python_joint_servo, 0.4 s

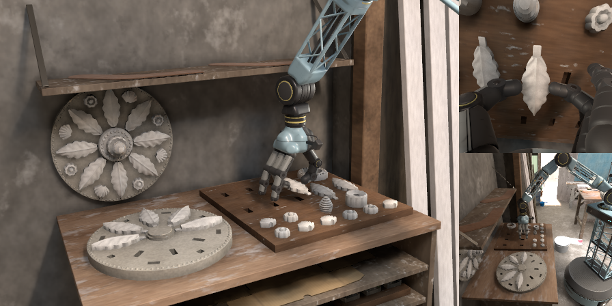R joints 32 54 13 90 -17 38 -79, 739 -288 68, 1 0 -100, 36 93 0, 41, tips 0 -33 159, 30 95 176, 0 31 160, -30 95 176. Torso joints 628. Base. Camera 36 867 541, 61 -75 -27, -78 -62 -5
arm.servo_j([0.559, 0.934, 0.232, 1.572, -0.298, 0.666, -1.383])
arm.gripper.move(0.041)
arm.move_thumb(0.000, -0.033, 0.159)
arm.move_index(0.030, 0.095, 0.176)
arm.move_middle(0.000, 0.031, 0.160)
arm.move_ring(-0.030, 0.095, 0.176)
torso.move(0.628)
base.move(0.000, 0.000, 0.000)

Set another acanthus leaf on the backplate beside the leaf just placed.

arm.servo_j([0.485, 0.925, 0.318, 1.593, -0.417, 0.694, -1.587])
arm.gripper.move(0.027)
arm.move_thumb(0.000, -0.023, 0.154)
arm.move_middle(0.000, 0.015, 0.154)
